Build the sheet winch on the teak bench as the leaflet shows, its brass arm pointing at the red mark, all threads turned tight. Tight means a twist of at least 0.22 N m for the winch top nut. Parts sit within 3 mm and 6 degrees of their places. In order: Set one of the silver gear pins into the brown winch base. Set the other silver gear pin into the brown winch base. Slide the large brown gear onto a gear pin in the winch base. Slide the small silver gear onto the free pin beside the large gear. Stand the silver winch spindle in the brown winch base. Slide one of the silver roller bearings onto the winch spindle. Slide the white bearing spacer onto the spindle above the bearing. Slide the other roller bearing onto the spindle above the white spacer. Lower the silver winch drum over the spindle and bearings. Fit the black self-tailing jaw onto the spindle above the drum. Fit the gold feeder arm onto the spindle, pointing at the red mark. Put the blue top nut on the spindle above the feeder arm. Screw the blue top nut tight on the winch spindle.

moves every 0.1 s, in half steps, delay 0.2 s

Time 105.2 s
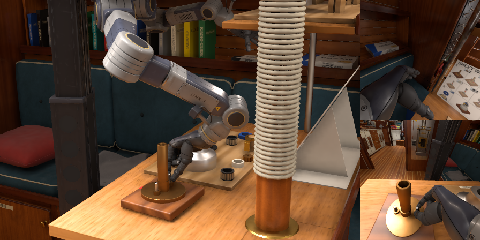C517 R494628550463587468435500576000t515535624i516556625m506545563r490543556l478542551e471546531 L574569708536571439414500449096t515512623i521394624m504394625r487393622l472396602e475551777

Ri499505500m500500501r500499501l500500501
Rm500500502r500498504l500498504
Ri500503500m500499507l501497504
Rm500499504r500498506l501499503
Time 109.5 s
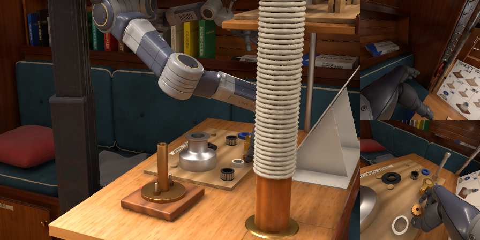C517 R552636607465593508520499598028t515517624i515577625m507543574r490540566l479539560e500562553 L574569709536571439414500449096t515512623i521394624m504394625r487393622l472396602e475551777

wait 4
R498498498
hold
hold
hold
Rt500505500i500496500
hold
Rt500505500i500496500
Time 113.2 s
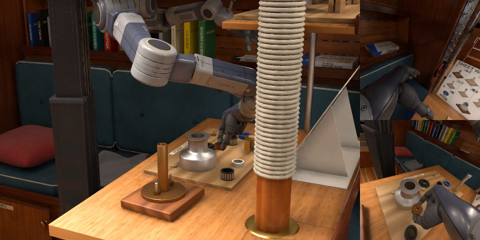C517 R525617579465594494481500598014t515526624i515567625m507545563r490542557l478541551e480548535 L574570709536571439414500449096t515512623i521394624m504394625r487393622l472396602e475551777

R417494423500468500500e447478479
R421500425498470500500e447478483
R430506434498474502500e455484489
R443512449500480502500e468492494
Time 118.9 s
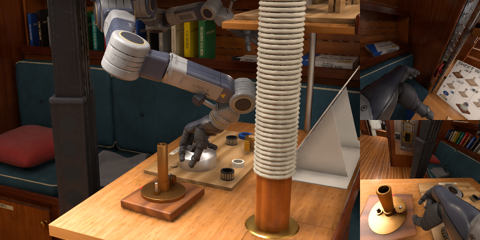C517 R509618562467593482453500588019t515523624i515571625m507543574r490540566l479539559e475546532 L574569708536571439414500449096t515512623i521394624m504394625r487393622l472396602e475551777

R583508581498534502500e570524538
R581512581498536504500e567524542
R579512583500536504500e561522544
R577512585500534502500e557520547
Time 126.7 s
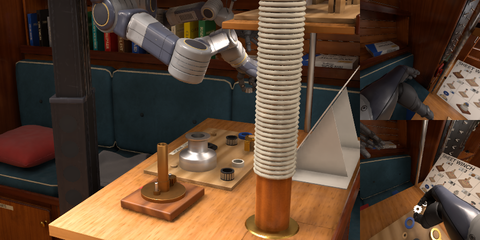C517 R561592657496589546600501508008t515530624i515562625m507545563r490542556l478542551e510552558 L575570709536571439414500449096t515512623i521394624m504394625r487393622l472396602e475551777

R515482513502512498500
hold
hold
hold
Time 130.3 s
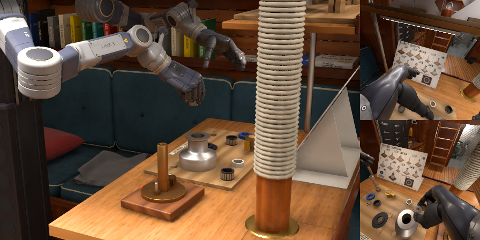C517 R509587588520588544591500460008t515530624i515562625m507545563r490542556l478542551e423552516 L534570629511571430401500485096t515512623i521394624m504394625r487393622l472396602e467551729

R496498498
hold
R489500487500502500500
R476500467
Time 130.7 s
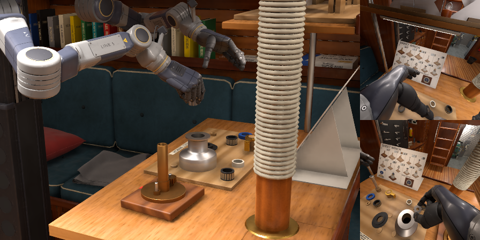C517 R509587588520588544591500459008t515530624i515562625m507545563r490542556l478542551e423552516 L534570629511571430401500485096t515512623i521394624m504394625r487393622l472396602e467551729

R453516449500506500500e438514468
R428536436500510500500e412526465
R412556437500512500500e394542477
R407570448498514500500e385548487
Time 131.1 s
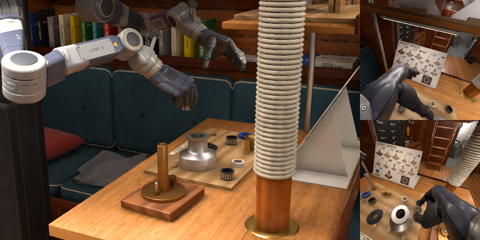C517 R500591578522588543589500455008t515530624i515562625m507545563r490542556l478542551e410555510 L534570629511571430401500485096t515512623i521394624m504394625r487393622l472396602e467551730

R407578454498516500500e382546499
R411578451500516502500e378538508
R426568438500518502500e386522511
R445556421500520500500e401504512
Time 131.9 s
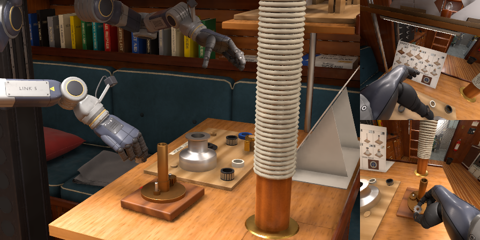C517 R474615546533588535573500432008t515530624i515562625m507545563r490542556l478542551e368564510 L534569629511571430401500485096t515512623i521394624m504394625r487393622l472396602e467551729

R535514454500512500500
R529520484500508500500e528518506
R520520501498506498500e525520508
R512514505e517518509
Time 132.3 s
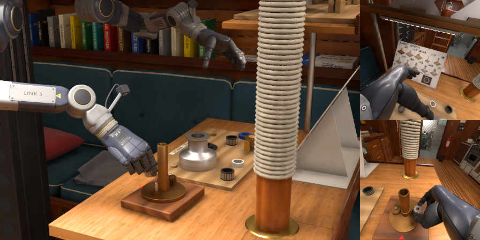C517 R482619535535588533567501426008t515530624i515562625m507545563r490542556l478542551e372564510 L534569629511571430401500485096t515512623i521394624m504394625r487393622l472396602e467551729

R506508506
hold
hold
hold
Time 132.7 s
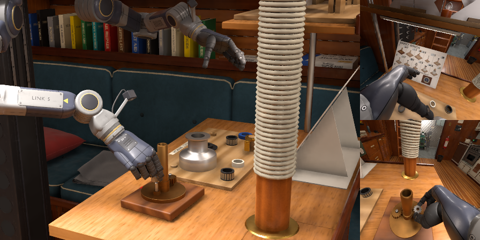C517 R484621536536588532566500425008t515530624i515562625m507545563r490542556l478542551e375567511 L534569629511571430401500485096t515512623i521394624m504394625r487393622l472396602e467551729

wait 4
R498500500
R498502500
R498504500
R498506500
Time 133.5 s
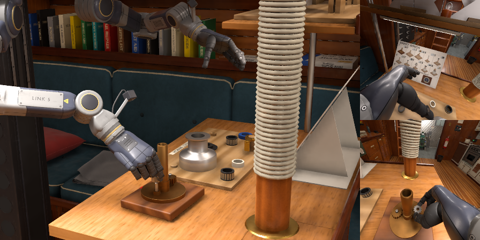C517 R484621535536588532566500425008t515530624i515562625m507545563r490542556l478542551e375567511 L534569629511571430401500485096t515512623i521394624m504394625r487393622l472396602e467551729

R498506500
R498504500
R498504502
hold
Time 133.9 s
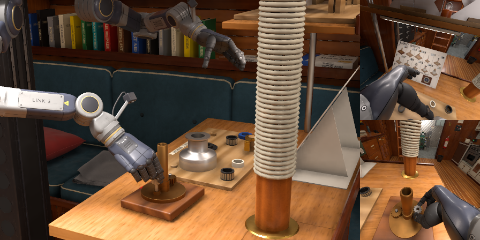C517 R484623535536588531566500425008t515530624i515562625m507545563r490542556l478542551e374568512 L534569629511571430401500485096t515512623i521394624m504394625r487393622l472396602e467551729

hold
hold
R498504500t503516495i502486495r500501500
R498510500
R498516500
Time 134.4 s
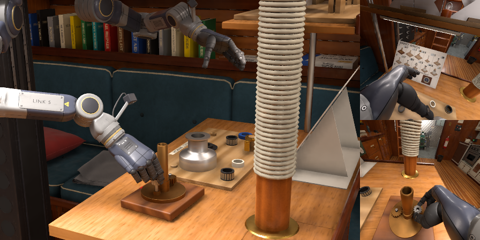C517 R484624536536588531566500425008t515530624i515562625m507545563r490542556l478542551e375568512 L534569629511571430401500485096t515512623i521394624m504394625r487393622l472396602e467551729

R498518500
R498514500
R496510500
hold
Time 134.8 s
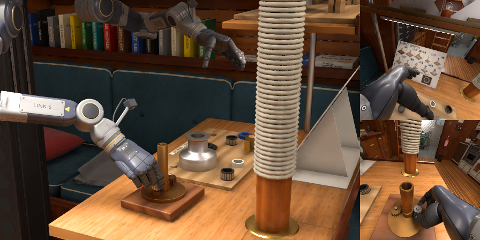C517 R484627536536588532566500425008t516530624i515562625m507545563r490543556l478542551e374570514 L534569629511571430401500485096t515512623i521394624m504394625r487393622l472396602e467551729

R498500500
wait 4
R500500500
hold
hold
hold
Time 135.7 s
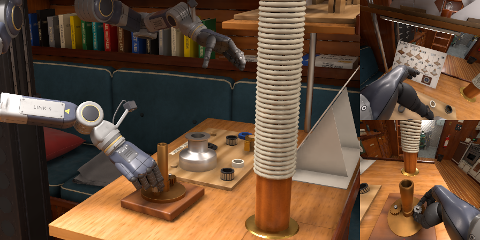C517 R484628536536588531566500425008t516530624i515562625m507545563r490543556l478542551e374571514 L534569629511571430401500485096t515512623i521394624m504394625r487393622l472396602e467551729

Rt501508498i501493498
Rt499500500i500499500
R498498500t500498500i500501500
Rt500497500i500503500
R498496500t500497500i500504500
Rt500495500i500506500m500500502r500499502l500499501
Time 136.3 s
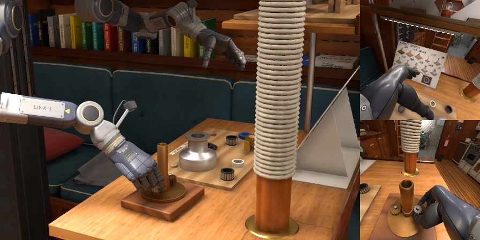C517 R484628535536588531566500425012t515528624i515564625m507545563r490543556l478542551e374571514 L534569629511571430401500485096t515512623i521394624m504394625r487393622l472396602e467551729

Ri500505500m500499506r500498504l500498505
Ri500504500r500499503l500499504
Rm499500506r500499506l501498504
Rm499500506l501499504
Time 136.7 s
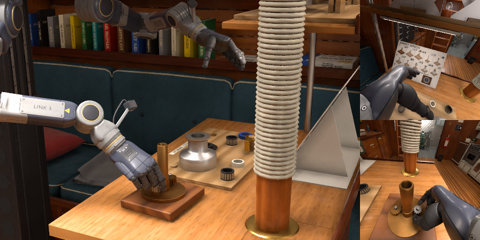C517 R484627535536588531566500425019t515523624i515570625m507544568r490541559l478540554e374571514 L534569629511571430401500485096t515512623i521394624m504394625r487393622l472396602e467551729

Rr500499505l501499504
Rm500500502r500500502 Li499500500m500507500r500502500
Rm500500502r500500502 Li497500500m500533494r500520501l501508504
Rm500500501l500500501 Li495500500m501556473r501552487l503537506
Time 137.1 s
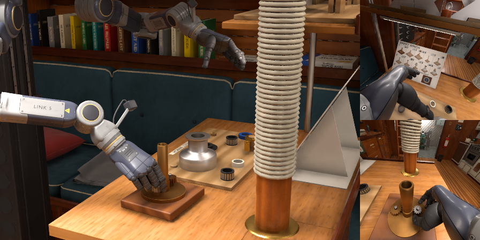C517 R484627535536588531566500425020t515523624i515571625m506544573r490540565l479539559e374571514 L534569629511571430401500485096t515512623i521394624m504395625r487394622l472396602e467551729

Li495500500m502551457r502562458l507561486
Lm502528460r502543447l506554460
Lm501508478r502515460l505527455
Lm501503492r501502486l501504473
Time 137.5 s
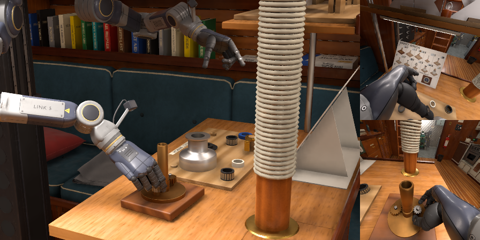C517 R484627535536588531566500425020t515523624i515571625m506543574r490541566l479539559e374571514 L534569629511571430401500485072t515512623i515395624m506455585r489459584l478457590e467551729

Lm500501495r500500498l500500491
Lm500500496r500500498
Lr500499497l500500498
hold
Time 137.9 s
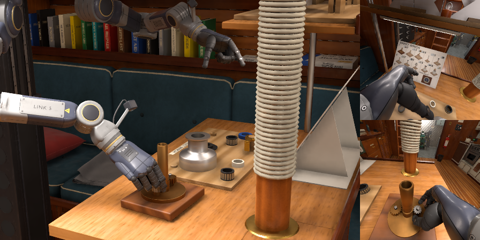C517 R484627535536588531566500425020t515523624i515571625m506543574r490541566l479539559e374571514 L534569629511571430401500485072t515512623i515395624m506457575r490460568l479462563e467551729

Ll500500498
Lr500500499l500500498
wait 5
R496496498 L498500502t500499500i500502501
R481482485502502500500 L505512510500496500500t500491502i500515502
R464466468502504498500e465464482 L513524517500490500500t500489501i500517501
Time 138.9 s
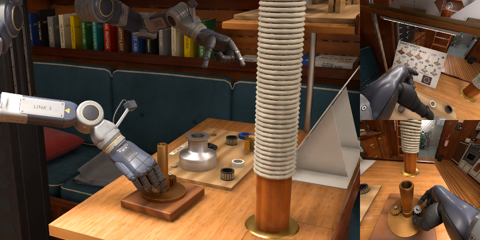C517 R484627535536588531566500425020t515523624i515571625m506543574r490541566l479539559e374571514 L534570629511571430401500485071t515512623i515395624m506456575r490460566l478461560e467551730

R449450449502508498500 L522538527500486500500t500485501
R440442432504512496500 L530548534500484500500t500489500i500510500
R437444418506518494500e424440495 L537556542500484500500t500489500i500513500e480534495
R440450408507522492500 L541558546500482498500t500488500i500513500e480530493
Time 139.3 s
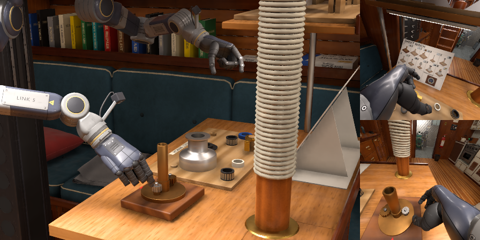C517 R474617524540586531561500421020t515523624i515571625m506543574r490541566l479539559e362561511 L539578634517571431403500476047t515497625i515413625m506456575r490460566l478461560e463558729

R448454403507528490500 L547554549500480498500t500489500i500506500e483530491
R456458399505532488500 L549548553500480500500t500490500i500505500
R460456398505532488500 L552536557500478500500t500499500i500505500
R462450400505532488500 L552522555500478500500t501486497i502519496m500500497r500500498l501499498
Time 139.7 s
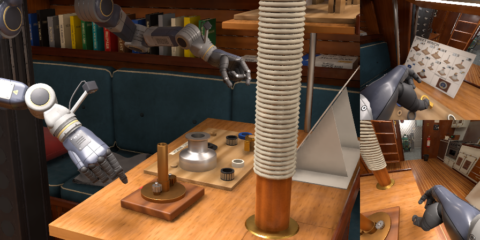C517 R463607503553581525543500410020t515523624i515571625m506543574r490541566l479539560e347552513 L550590645527570434407500462029t515484625i515424625m506456575r490460566l478461560e460564727

R466444404505530488500e476474505 L545516547500480500500t500497500i500501500m500500499r499500500l501500500e509508489
R470442410503528488500e484472501 L538516538502484500500t501486498i501510498m500500499r500500499l500500499
R475450423501524490500e490480501 L530516526500488500500t499503501i498491502m500500502r500500501l500500501
R480460439501520492500e494488500 L521518515500490500500i499494501
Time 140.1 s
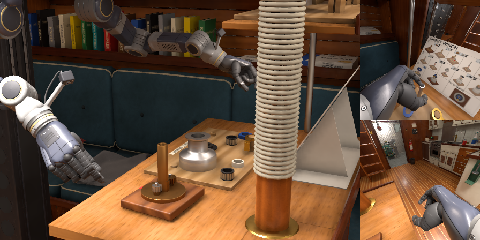C517 R456595481564575515522500402020t515523624i515571625m506543574r490541566l479539559e341546515 L561595656536571439414500449016t516476624i516434624m506456573r490460565l479461559e461566725

R485470457502516494500e498496500 L514518507
R490480471500512496500e500502500 L508516501500496500500
R493486480500510496500 L504514498
R493492488500506496500 L502510498500498498500
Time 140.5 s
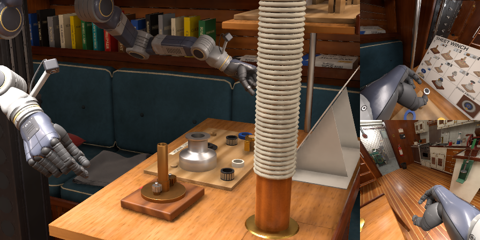C517 R453588470569572507510501400020t515523624i515571625m506543574r490541566l479539559e340544515 L565599657538571441416500445021t515479624i515428625m506456575r490460566l479461560e462569723

R496496494500504498500
L498500502
hold
hold
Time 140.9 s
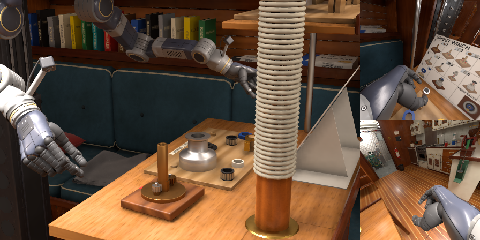C517 R453587468571571505506501400020t515523624i515571625m506543574r490541566l479539559e340546516 L566600657540570441417500444022t515479624i515428625m506456575r490460566l479461560e462570722

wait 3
R498498502 L500500502
hold
R498498502
hold
hold
L502510496
L507520490
L507522486
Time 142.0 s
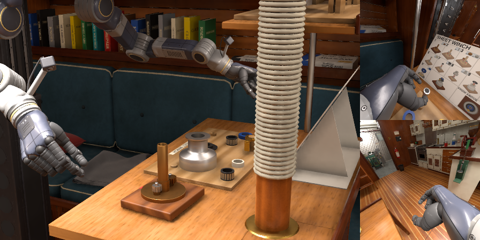C517 R453587468571571505506501400020t515523624i515571625m506543574r490541566l479539559e340546516 L566601657540571441417500444022t515479624i515428625m506456575r490460566l479461560e462571721

L507518488
L505514492
L502510496
hold
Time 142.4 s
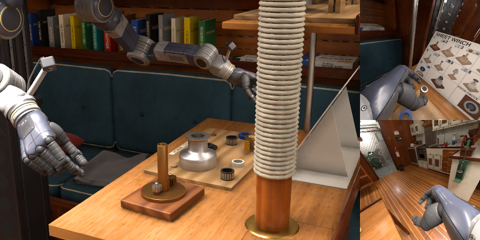C517 R453587468571571505506501400020t515523624i515571625m506543574r490541566l479539559e340546516 L568606654539571441417500444022t515479624i515428625m506456575r490460566l479461560e464573718

L498500500
hold
hold
Lt500495500i500504500
Lt500494500i500505500
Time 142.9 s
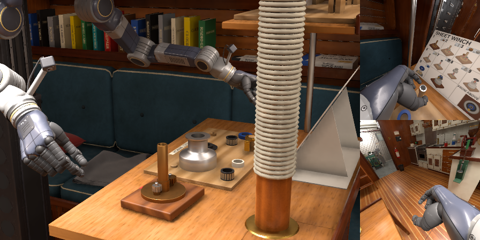C517 R453587468571571505506501400020t515523624i515571625m506543574r490541566l479539560e340546516 L568606653540570441417500444022t515479624i515428625m506456575r490460566l479461560e464574717

Li500505500
Lt500495500i500505500
Lt500496500i500505500
Lt500496500i500505500
Lt500496500i500506500
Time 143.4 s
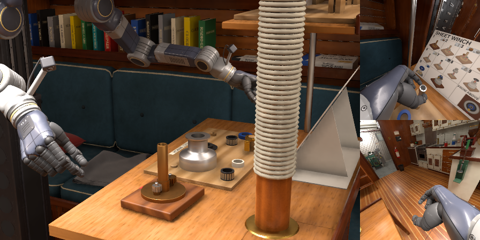C517 R453587468571571505506501400020t515523624i515571625m506543574r490541566l479539559e340546516 L568607653540571441417500444012t515472624i515434626m506457574r490460566l479461560e464574717

Lt500499500i500502500
Lt501484495i502516494m500500498r500500499l500500499
Lt503470487i505529486m500500497r500500497l500500497
Lt505460479i508538478m500500497l501500497
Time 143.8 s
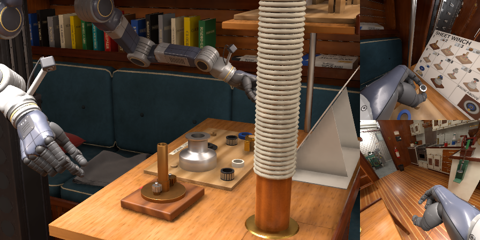C517 R453587468571571505506501400020t515523624i515571625m506543574r490541566l479539559e340546516 L568606653540571441417500444008t515470625i515438626m506456574r490460566l479461559e464574717

Lt505461480i507537479m500500497r500500497
L498498502500500500500i506538478m500500497r500500497l501499498
Lm500500497l501500498
Li507538478m500500497r500500497l500500498
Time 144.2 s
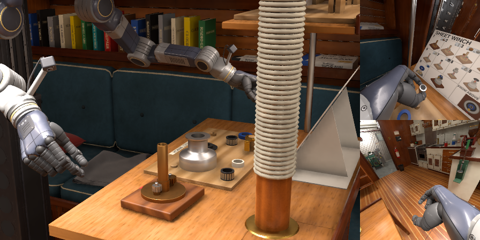C517 R453587468571571505506501400020t515523624i515571625m506543574r490541566l479539559e340546516 L568607653539571441417500444006t515468624i516438625m506456570r490460562l479460556e464574717

Lm500500497r500500497l500500498
L500492502
L500486502m500500497r500499498l500499498
L498476500e508484507
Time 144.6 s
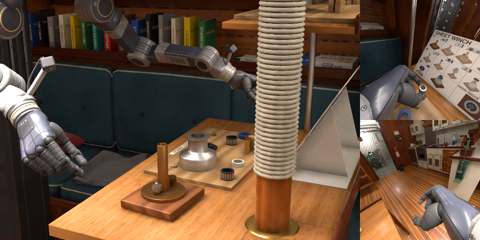C517 R453587468571571505506501400020t515523624i515571625m506543574r490541566l479539559e340546516 L568606654539571441417500444006t515468624i516438625m506456567r490460559l479460554e464573718

L496468500
L496462502t506462480m500499498r500499499l500499499
L498460500
L494456494500504500500
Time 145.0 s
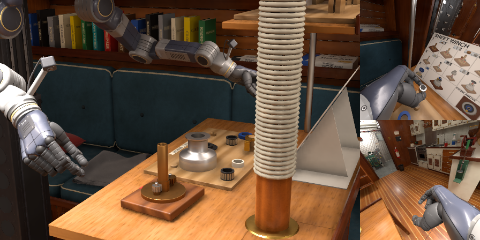C517 R453587468571571505506501400020t515523624i515571625m506543574r490541566l479539559e340546516 L568601653539571441417500444006t515468624i516438625m507456564r490459557l478459552e465570719

L485454483500510500500r499499499l500499499
L467446458500518500500e515466515
L452442433500526500500e521462513
L439446418500528500500e522470505
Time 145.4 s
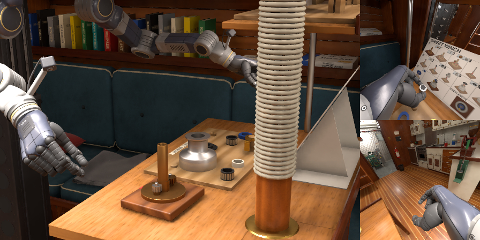C517 R453587468571571505506501400020t515523624i515571625m506543574r490541566l479539560e340546516 L565590649535571439413500451006t514468624i516438625m507455563r490458556l478458551e468565722

L434450410500528500500e526476494
L432456406500530500500e531480486
L432460404500530500500e537482482
L430466404498528500500e541482475
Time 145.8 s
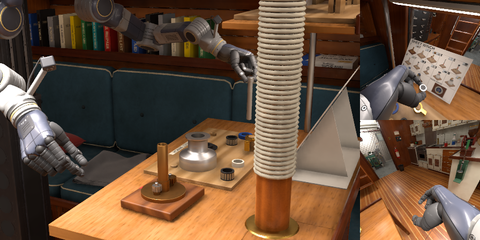C517 R453587468571571505506501400020t515523624i515571625m506543574r490541566l479539559e340546516 L550580629521571433404500471006t514468624i516438625m507455563r490458556l478458551e473559721

L430466404498528500500e544482467
L430468404500528500500e548482459
L430470404500530500500e549482453
L430476402500530500500e549484447
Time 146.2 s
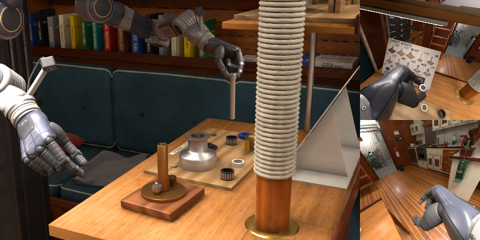C517 R453587468571571505506501400020t515523624i515571625m506543574r490541566l479539560e340546516 L535573607506571430400500492006t514468624i516438625m507455563r490458556l478458551e483556714

L430478402498528500500e548484437
L430478402498528500500e546482431
L430482402500530500500e543484425
L430484402500530500500e539484419
